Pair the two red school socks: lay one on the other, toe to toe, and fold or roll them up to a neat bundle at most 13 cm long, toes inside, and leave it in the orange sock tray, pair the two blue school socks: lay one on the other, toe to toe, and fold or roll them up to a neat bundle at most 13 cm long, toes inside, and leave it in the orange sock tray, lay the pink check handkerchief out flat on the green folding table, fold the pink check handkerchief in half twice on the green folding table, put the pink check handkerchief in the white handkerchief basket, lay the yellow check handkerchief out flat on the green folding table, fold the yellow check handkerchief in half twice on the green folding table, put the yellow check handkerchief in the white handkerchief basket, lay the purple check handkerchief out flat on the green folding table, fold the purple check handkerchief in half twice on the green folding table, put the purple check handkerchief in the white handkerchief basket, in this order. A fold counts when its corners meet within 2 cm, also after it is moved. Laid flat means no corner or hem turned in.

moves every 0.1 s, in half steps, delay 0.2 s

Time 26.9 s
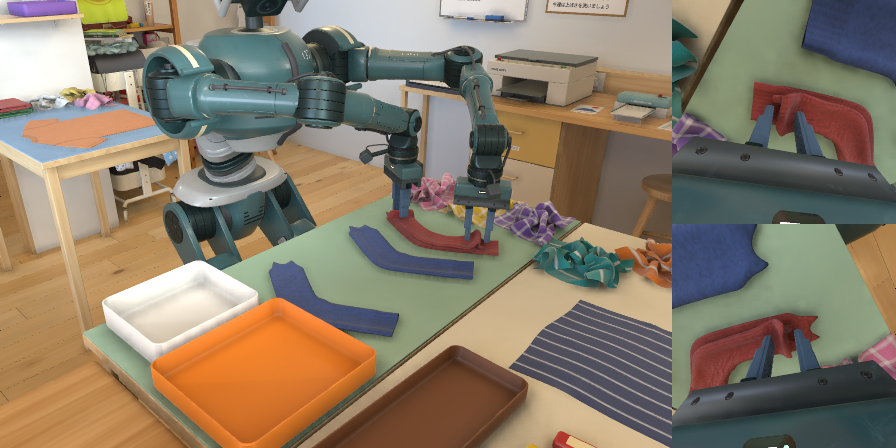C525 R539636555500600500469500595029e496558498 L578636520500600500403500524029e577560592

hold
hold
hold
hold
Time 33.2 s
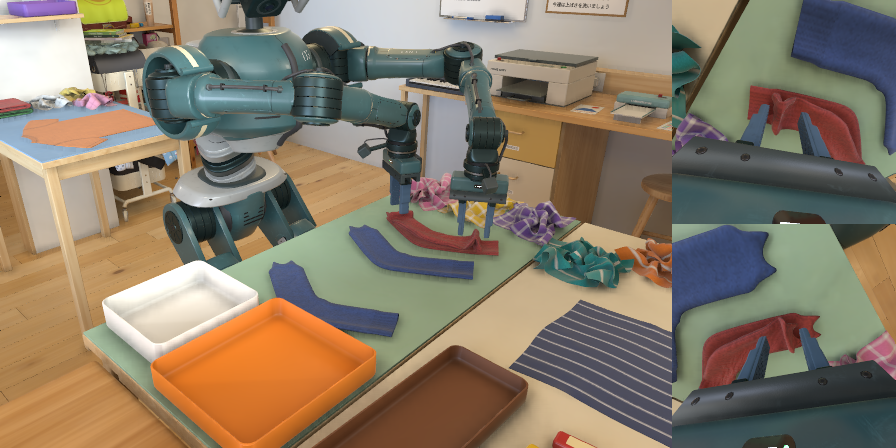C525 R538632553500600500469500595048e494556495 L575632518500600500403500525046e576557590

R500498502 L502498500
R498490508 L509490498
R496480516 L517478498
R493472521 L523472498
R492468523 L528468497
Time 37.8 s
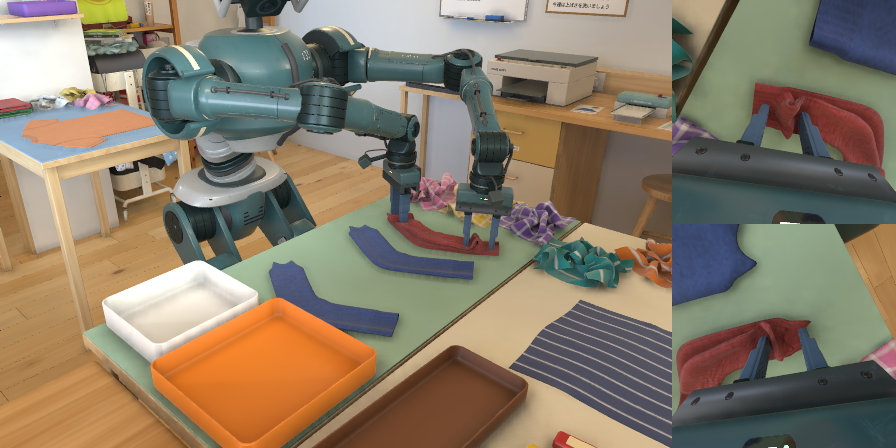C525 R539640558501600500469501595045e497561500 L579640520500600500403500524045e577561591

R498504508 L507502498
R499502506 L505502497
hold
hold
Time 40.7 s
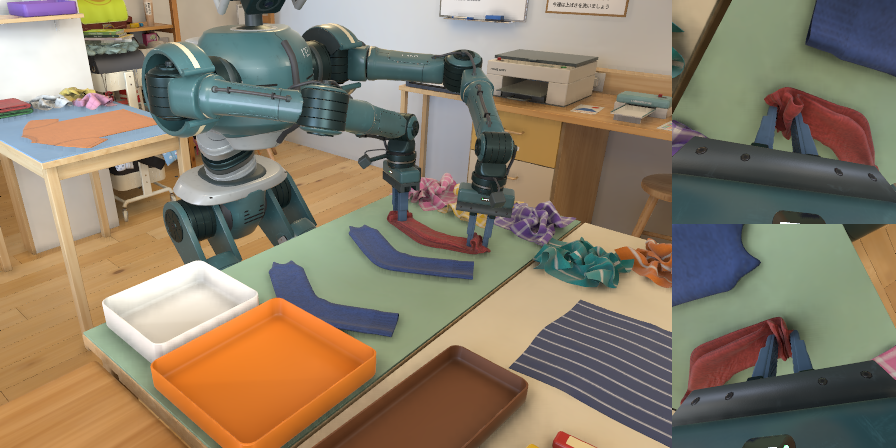C525 R539640557502600494469506595019e497562502 L578640521495600501403495524021e577562591

R501504494 L493504502
R501504494 L495504503500500500495
R501504494 L495504503
R501506494 L495504503
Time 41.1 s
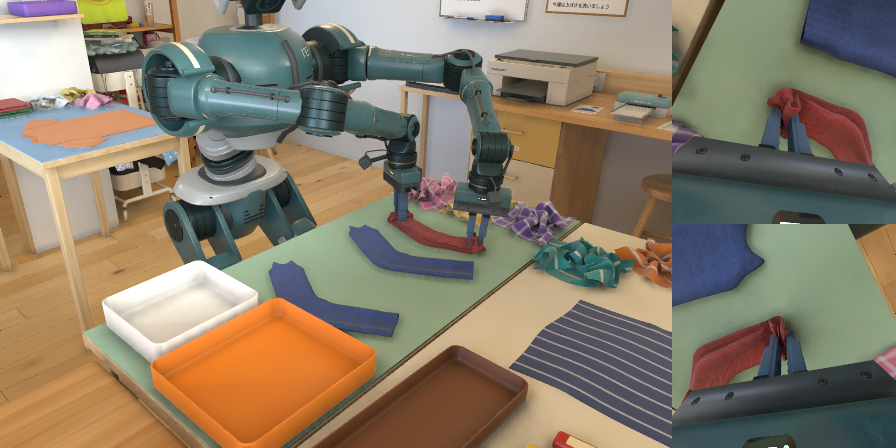C525 R540640556502600495469505595009e496562500 L577640521495600501403495524011e577561591

hold
R501504496500500500503
R501504496500500500491
hold
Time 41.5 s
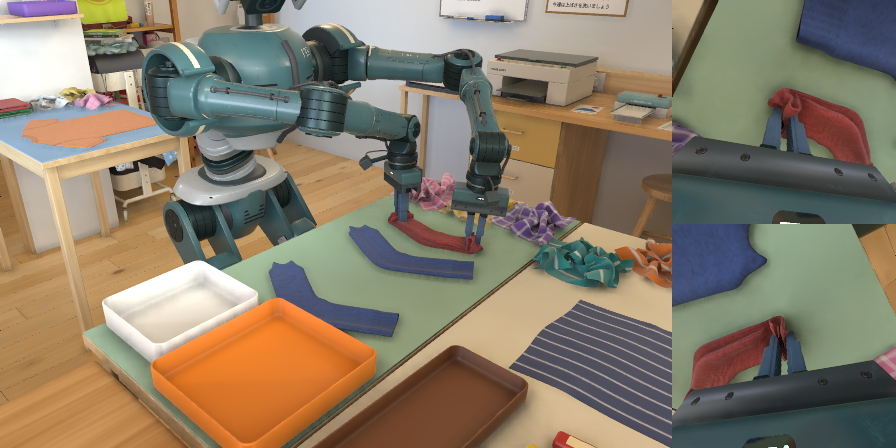C525 R540640555502600496469505595009e496562500 L576640521495600501403495524009e577561592

hold
hold
hold
hold
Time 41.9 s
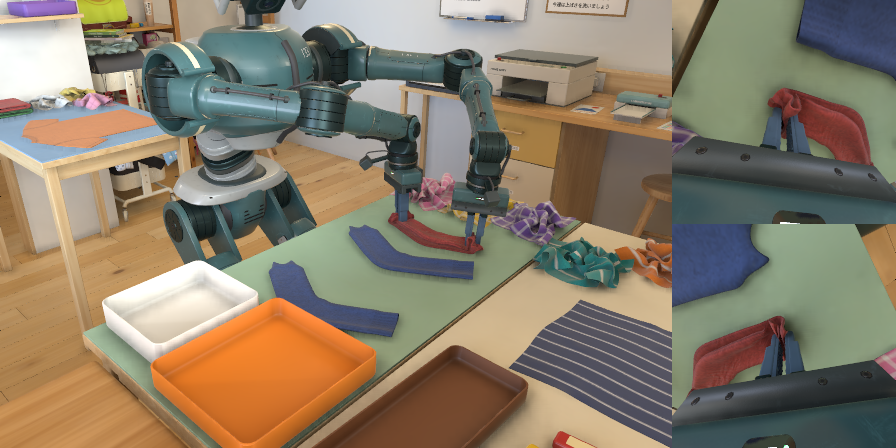C525 R540640555502600495469505595006e496562500 L576640521495600501403495524009e577561592

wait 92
R500500500 L500504500501500504500
R500494500503500503500 L500504500500500506500
R500486500505500503500 L500502500499500510500
R500480498508500502500 L500500500499500514500
R501476494508500502500 L500500500500498516500
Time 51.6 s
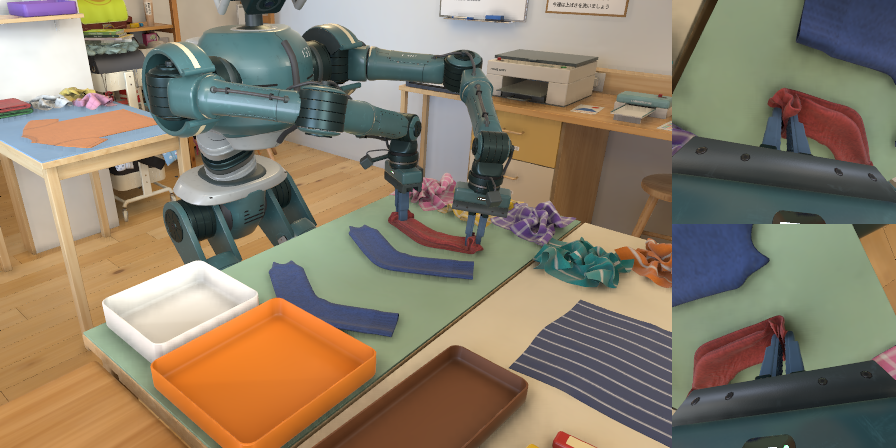C525 R540639555501600497469503595006e496562499 L576640521492600501403492525009e577562592

R501474494510500502500 L500500500500498516500
R502476492512500503500 L500498500498500516500
R505478489512500503500 L502498500498500516500
R505480487511500505500 L502498499500500516500
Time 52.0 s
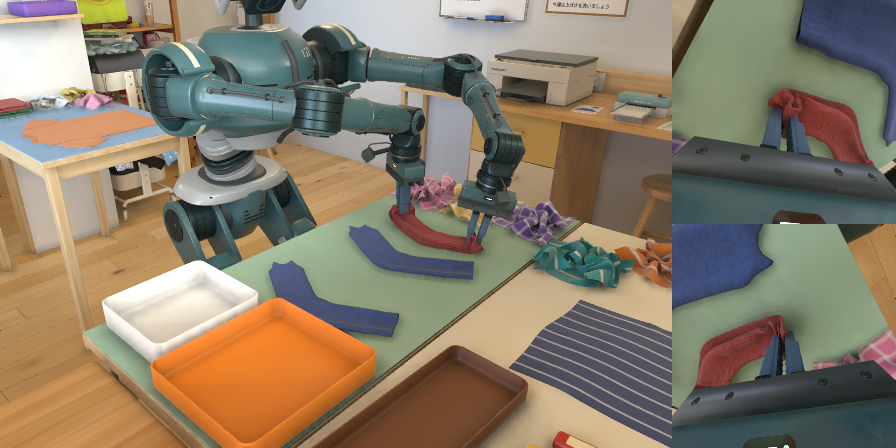C525 R540634554499600503469497595006e495561496 L576640521480598500405481524009e577564592

R506478483513500505500 L500498498499500518500
R505480479513500505500 L500498500498500518500
R506482477514500503500 L500496500498500516500
R508486475514500503500 L500498500500500515500
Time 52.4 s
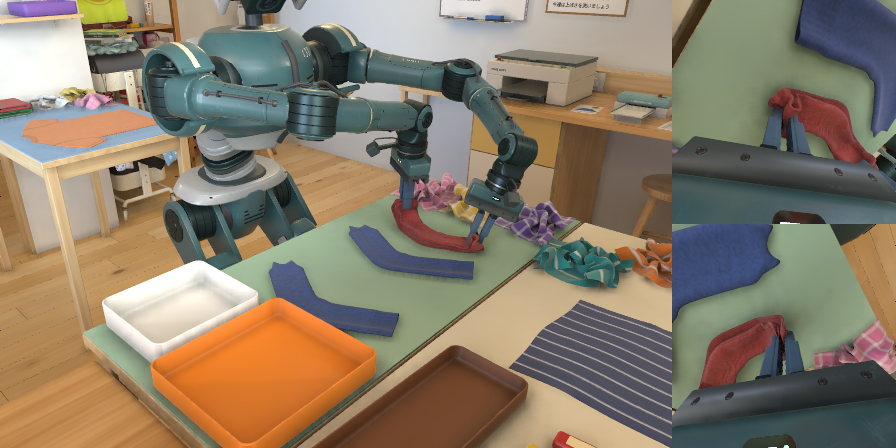C525 R541629550496599512470487594006e492561491 L576639521467595499408469525009e576567591

R508490475514500503500 L500498498500500515500
R508494477511502505500 L500498498499498512500
R507498479511502505500 L500498500500498508500
R507500479511504505500 L500500502501500504500
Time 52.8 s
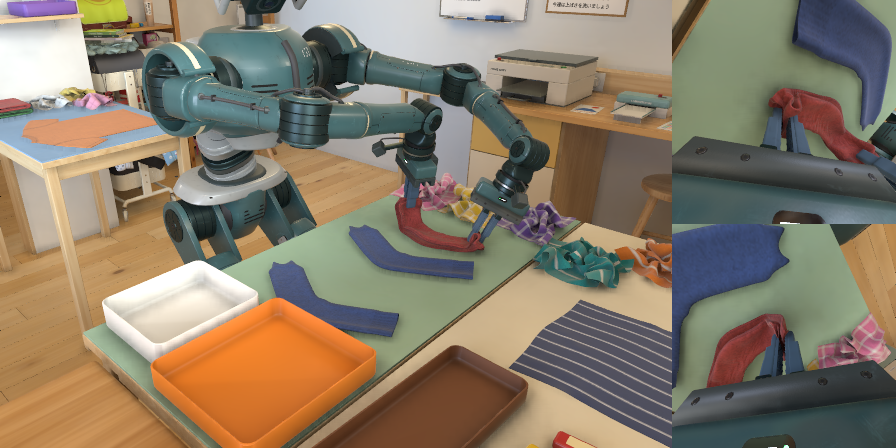C525 R543626545493597522470477593006e490562486 L576639521457590499412459525009e576569590

R507504479511506505500
R507504481511506505500
R506504483511506507500
R507506481511506507500
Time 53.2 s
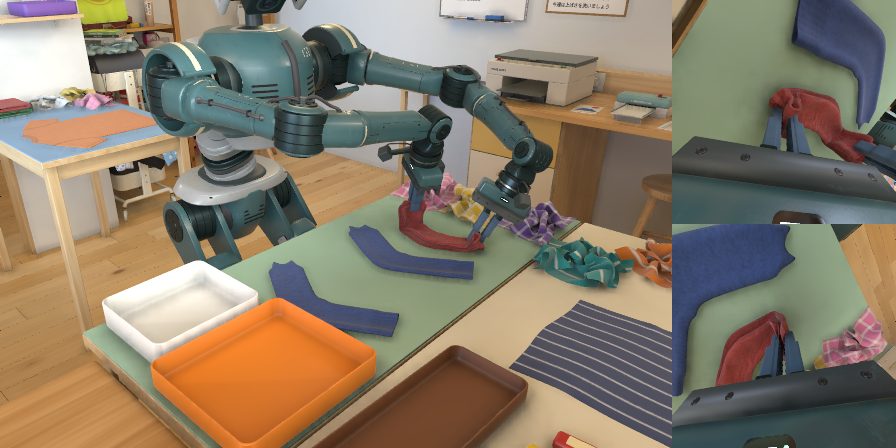C525 R544626541491595529474469591006e488565483 L576639521455589499413456525009e575570590

R507508481511506505500
R507510481509506504500
R507512481509506504500
R508514484509504504500
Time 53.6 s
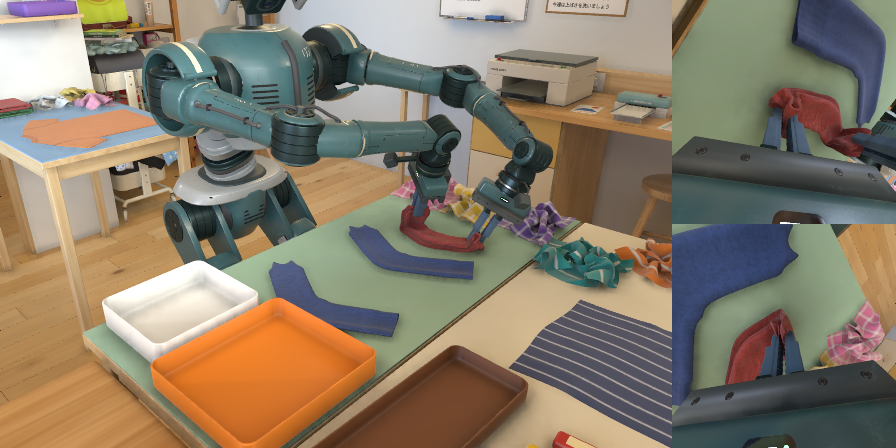C525 R546627537488592538479461590006e486569482 L576639521455589499413456525009e575570590

R508516485509500504500
R506516491508498502500e498536510
R504516491506500501500e493558513
R501514494504500501500e491572520
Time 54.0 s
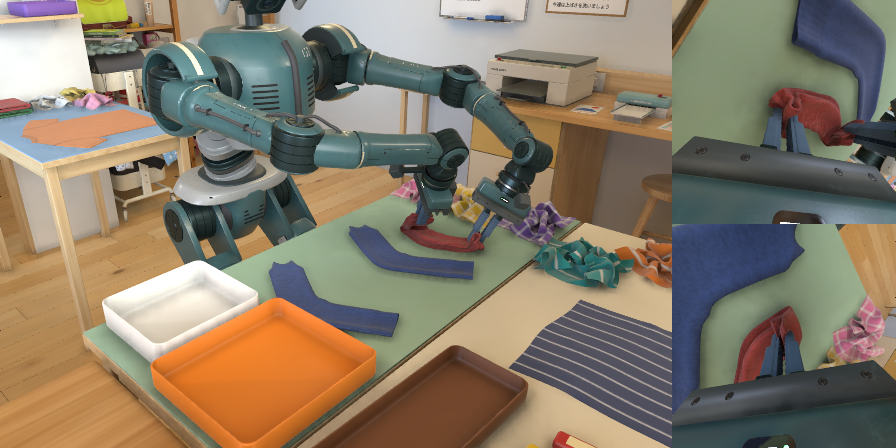C525 R548631533485588545483453587006e486572482 L576639521455589499413457525009e575570590

R501512496e489574528
R500508498e493548521
R500502498500502502500
hold
